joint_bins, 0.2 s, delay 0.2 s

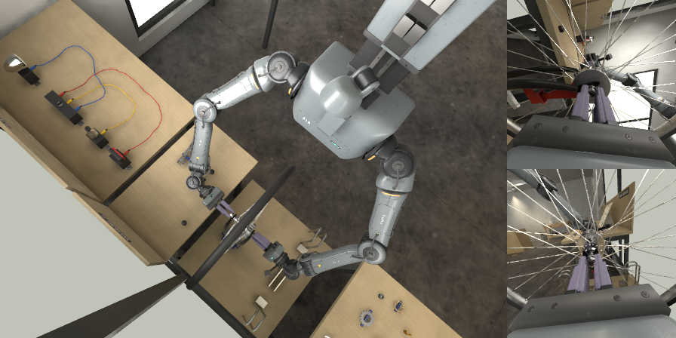R joints 48 32 -107 57 32 63 -114, 474 -75 100, -1 100 0, 100 1 3, 15. L joints 45 35 -98 61 16 63 -57, 473 81 100, 1 -100 0, -37 0 93, 15. Torso joints 567. Base. Camera 649 12 1458, -28 -10 -95, -66 75 11

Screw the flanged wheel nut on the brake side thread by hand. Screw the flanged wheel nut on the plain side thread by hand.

123 129 145 131 96 130 184 34 134 121 103 118 175 123 83 34 128 128 128 128
